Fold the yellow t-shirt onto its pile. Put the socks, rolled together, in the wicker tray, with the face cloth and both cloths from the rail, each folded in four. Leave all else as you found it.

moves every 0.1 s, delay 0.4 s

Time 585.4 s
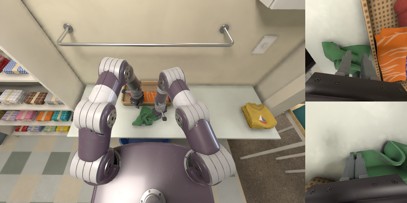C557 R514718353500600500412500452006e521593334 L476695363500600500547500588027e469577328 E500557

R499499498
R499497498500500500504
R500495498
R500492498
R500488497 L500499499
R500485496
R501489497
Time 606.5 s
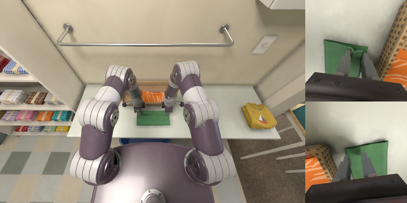C557 R529710359500600500499500400030e533586335 L476710357500600500500500600030e470588331 E500557

R490497490500519500500 L493496502500518500500
R490498490500519500500 L494497503500518500500
R489498490500519500503 L495497503500517500503
R489498490500519500500 L495497502500517501500
R490499490500519500500 L496497502500517501500
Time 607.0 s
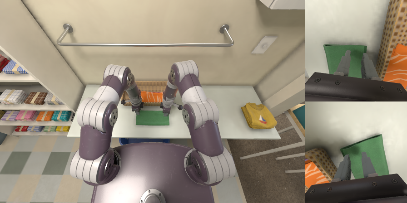C557 R525709355500600499478499403030e531585334 L474709358500600500520500598030e469587331 E500557

R490499490500519500500 L496498501500517500500
R489499491500519500500 L497499501500517500500
R489499491500519500500 L497499501500517500500
R489500490500519500500 L497499501500517500500
R489500490500519500500 L498499501501518500500
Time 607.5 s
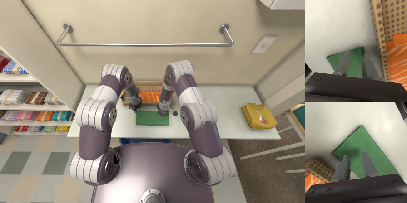C557 R520708350500600500445500417033e526584332 L471707360500600500550500586033e467586331 E500557

R489501490500519500500 L498499501501518500500
R489501490500519500500 L498499501500517500500
R489502490500519500500 L498499501500517501500
R488502491500519500500 L499499501500517501500
R488503491500519500500 L499499501500518500500
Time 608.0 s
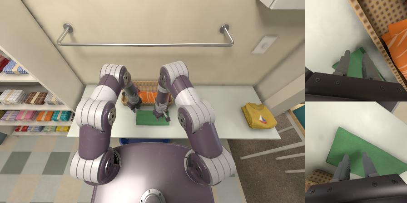C557 R514708346500600500419500441033e521583330 L470707361500600500576500566033e466586331 E500557

R488503491500519500500 L499499500500518500500
R488504491500519500500 L499499500500517500500
R488504491500519500500 L500499500500517500500
R489504491500518500500 L500499500501516500500
R493502494500512500500 L500499500501510500500
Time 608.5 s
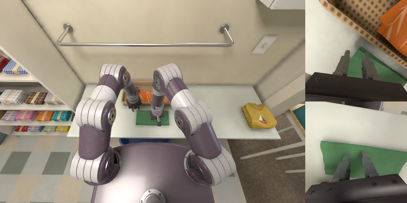C557 R508710341500600500404500473033e515584328 L469707362500600500593500538033e465587332 E500557

L500499500500504500500
hold
L501499499
hold
hold
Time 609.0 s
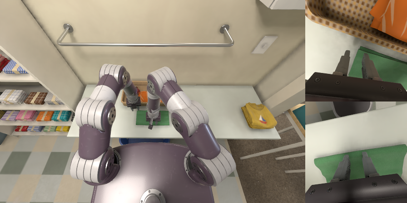C557 R502712338500600499400500501033e510586325 L468707362500600500599500514033e465587332 E500557

hold
L501499499
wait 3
R499505500
R498511500
R499512500
R500509500
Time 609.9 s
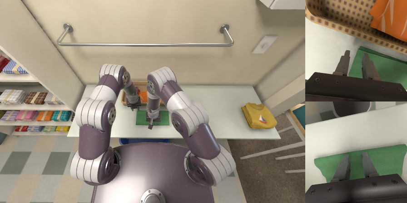C557 R502712338500600499400500501033e510586325 L469707362500600500599500513033e465587332 E500557

R501506499
R500504499
R500503499
R501503499
hold
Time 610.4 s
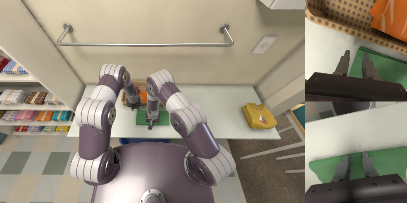C557 R502717338500600499400500501033e509591326 L469707362500600500599500514033e465587332 E500557

R500503499500500500494
hold
hold
hold
R501503498500500500494
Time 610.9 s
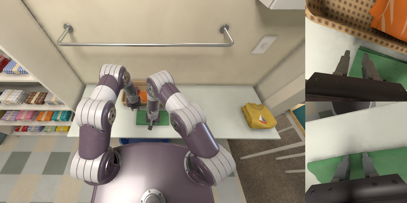C557 R502718339500600500400500501033e509591327 L469707362500600500599500513033e465587332 E500557

hold
R501503498500500500494
hold
R501503498500500500494
hold
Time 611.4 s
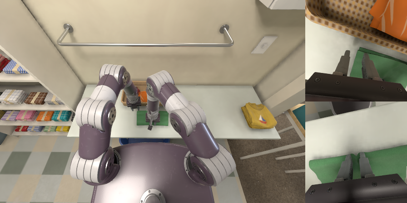C557 R502718339500600500400500501022e509592327 L469707362500600500599500513033e465587332 E500557

R501503498499500500497
hold
R502503498500500499497
hold
R501503498
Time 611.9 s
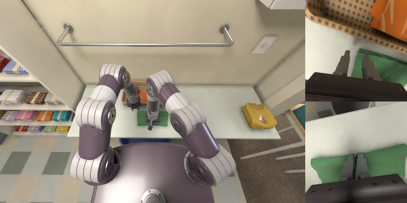C557 R502718339500600500400500501011e509591327 L469707362500600500599500513033e465587332 E500557

R501503498499500500500
hold
hold
R501502498
R501501498
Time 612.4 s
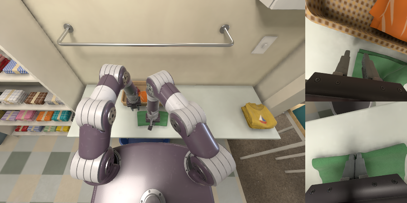C557 R502718339500600500400500501006e509591327 L469707362500600500599500513033e465587332 E500557

R501500498
R501497498
R501495497
R501493497
R501492498
R501494498
